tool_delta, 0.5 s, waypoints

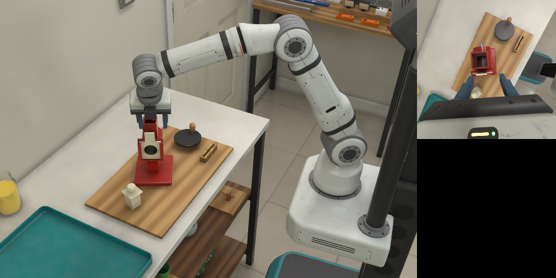R -159 869 1176, -2 96 29, 100 1 4, 59. Camera 1112, 0 62 79, 100 0 0

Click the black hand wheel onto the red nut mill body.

R555582505507501476538
